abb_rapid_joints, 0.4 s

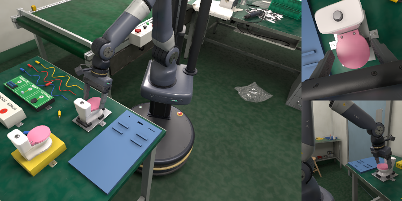R joints 37 19 103 8 37 -18, 425 -249 884, 34 -15 -93, -41 -91 0, 79. Torso joints 384. Base. Camera 1012 57 1513, -71 -8 -69, -17 98 6
MoveAbsJ [36.6,18.8,103.0,7.8,36.9,-17.6], vmax, fine, tool0;
g_MoveTo 78.9;
Set_torso [384.5];
Set_base [0.0,0.0,0.0];

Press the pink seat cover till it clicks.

MoveAbsJ [36.5,18.4,102.1,7.4,38.1,-17.1], vmax, fine, tool0;
Set_base [0.0,-0.2,0.0];
